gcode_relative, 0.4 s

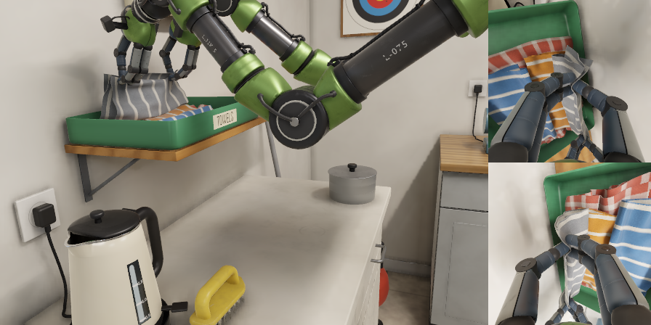R 786 63 442, 44 0 -90, -90 -6 -44, 0, tips 0 -9 143, 12 2 146, -12 2 145. L 788 235 444, 44 0 -90, 85 -30 42, 0, tips 0 13 143, 12 0 145, -12 1 145. Base. Camera 162 907 482, 44 -86 -26, -89 -45 -5

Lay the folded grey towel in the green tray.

T1 G91 G1 X-13.5 Y0.2 Z-15.9 A-0.2 B2.6 C0.0 S0.0
T2 G91 G1 X-14.0 Y-0.7 Z-15.2 A-0.3 B2.1 C0.0 S0.0
